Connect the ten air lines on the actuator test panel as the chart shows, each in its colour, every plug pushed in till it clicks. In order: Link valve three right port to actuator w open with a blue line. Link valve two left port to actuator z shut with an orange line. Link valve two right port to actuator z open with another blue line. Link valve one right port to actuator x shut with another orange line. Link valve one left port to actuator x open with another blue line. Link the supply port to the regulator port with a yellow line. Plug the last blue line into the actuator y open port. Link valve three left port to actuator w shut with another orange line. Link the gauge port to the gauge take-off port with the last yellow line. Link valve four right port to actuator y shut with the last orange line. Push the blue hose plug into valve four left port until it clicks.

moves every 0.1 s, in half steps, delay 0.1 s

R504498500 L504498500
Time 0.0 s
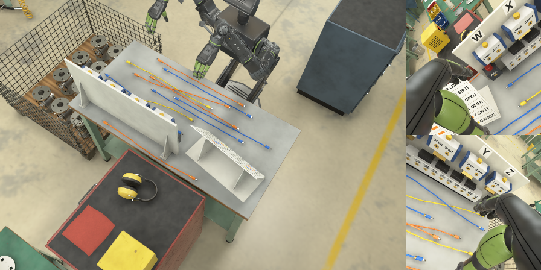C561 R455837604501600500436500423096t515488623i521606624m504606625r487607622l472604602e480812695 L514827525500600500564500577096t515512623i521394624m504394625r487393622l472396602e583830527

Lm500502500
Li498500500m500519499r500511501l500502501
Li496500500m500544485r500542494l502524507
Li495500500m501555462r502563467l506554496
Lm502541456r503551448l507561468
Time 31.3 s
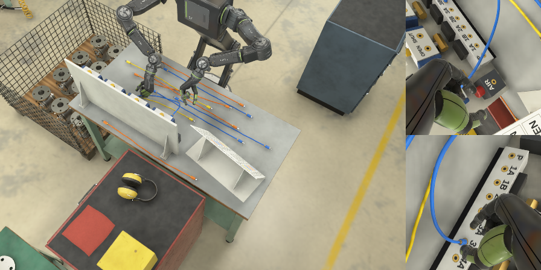C561 R425910546422560482543531415018t515524624i515570625m507544574r490540566l478539559e405841626 L500878507514561422592463487017t515476624i515430625m507457574r490460566l478461559e584812545

R534508542490536499500 L569544520495464512500e546558507
R530510542490536501500 L569544516495462512500e540552508
R526510544488536501500 L569544514495462512500e537544510
R523508545488536499500 L570542510493464512500e533536512
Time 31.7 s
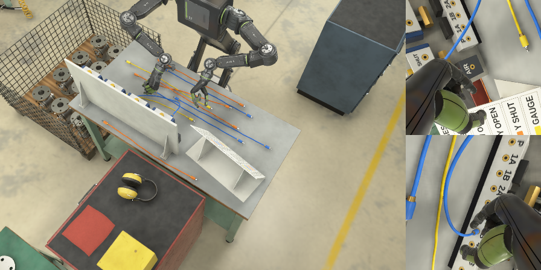C561 R431913555420560499519524405018t515524624i515570625m507544574r490540566l478539560e409847622 L516888511529561426595471514017t515476624i515430625m507457574r490460566l478461560e594823547

R521512545490536499500 L570546508493464512500e529530512
R519512545490536499500 L568546504495464512500e529534514
R517512547490538499500 L568546502495464512500e531540516
R515514551490536499500 L570548498495464512500
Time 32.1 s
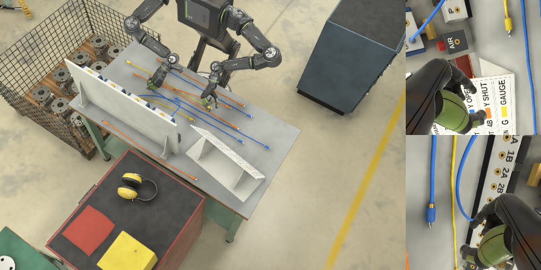C561 R436915565422561515492515401018t515524624i515570625m507544574r490540566l478539560e414853620 L531898512542561433590481540017t515476624i515430625m507457574r490460566l478461560e601831550

R511512551490536499500 L568546496493464512500
R507512550490536501500 L567548492493462512500
R505514548490536499500e519500487 L565550488495464512500
R501516548490536499500e520460469 L563552484495464512500
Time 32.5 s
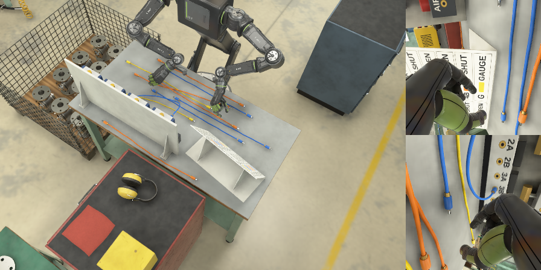C561 R439919576429563531466508406018t515524624i515570625m507544574r490540566l478539560e417862620 L547909511554563444577491563017t515476624i515430625m507457574r490460566l478461560e606838553

R499514548490536499500e520448463 L559552481495464512500
R499516546490534499500e520464471 L549550483495470510500
R500514542492530500500e515478481 L541542484496476508500
R498510530494520500500e511488489 L527526489498486504500
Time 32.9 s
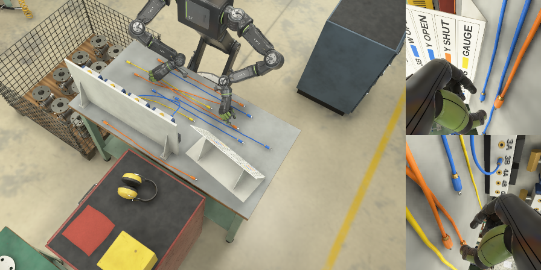C561 R439922586438566543444501417018t515524624i515570625m507544574r490540566l478539560e421854614 L559920507560566456560499580017t515476624i515430625m507457574r490460566l478461560e606841553

R501508520498510500500e506498494 L512514497
R501504510 L504504500500498500500
hold
hold
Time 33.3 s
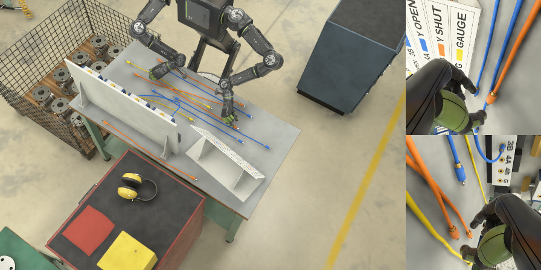C561 R439924590442567546438500421018t515524624i515570625m507544574r490540566l478539560e422853613 L562924506562567458556500583017t515476624i515430625m507457574r490460566l478461560e605842553

hold
hold
hold
L498496502
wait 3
R498500502t500505500i500496500 L500500502t500496500i500505500
R498504502 L500504500
R500510502500498500500i500496500 L500510500t500496500i500505500
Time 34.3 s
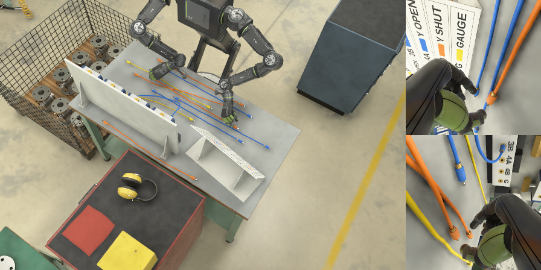C561 R439924590442567546438500421014t515526624i515568625m507544574r490540566l478539560e422853613 L562924506562567458556500583015t515474624i515432625m507457574r490460566l478461560e605842553

R500514502500496500500t500501500i500499500 L498512500
R500516502t500505499i501495499m500500499r500500499l501500499 L500514502t500494499i501507499m500500499r500500499l500500499
R498516502t500501500i500499500m500500501r500501500l501500500 L500514502t500499500i500502500m500500501r499500500l501500500
R500518502t500505499i500495499m500500499r500500499l500500499 L500516502t501495499i501506499m500500499r500500499l500500499
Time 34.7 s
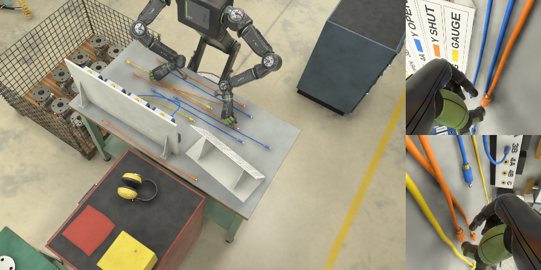C561 R439928589441567545440500420008t515531624i516564625m507544573r490540566l479539559e423854613 L562927505562567458556500583007t515469624i515439625m507457573r490460565l478461559e604844552

R500518502t500499500i500501500m500500501r500500501l500500501 L500516502t500502501i500497501m500500501r500500501l500500501
R500514502t500504499i500496499m500500499r500500499l500500499 L500514502i500497500
R500508502t500499500i500501500m500500501r500500501l501500500 L500508502
R500504502t500504499i500496499m500500499r500500499l500500499 L500506504t500501500i499496500
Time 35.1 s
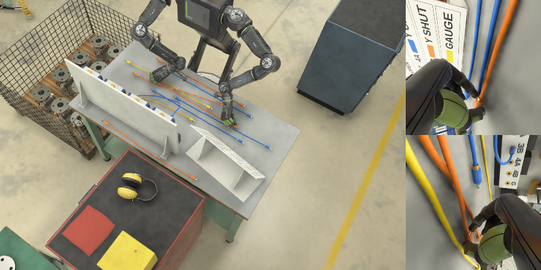C561 R439931589441567545440500420005t515533623i516562624m507544573r490540566l479539559e424857613 L562931505562566458556500583007t515470625i516439625m507457574r490460566l478461560e602846551

R498502502t501508498i501493498m500500497r500500497l500500497 Li499496501
Rt502508498i501492498l501500497 Li499496501
Rm500500497r500500497 Lt500494500i500500501
Ri501493498m500500497r500500497l501501498 Lt500495500i500502501
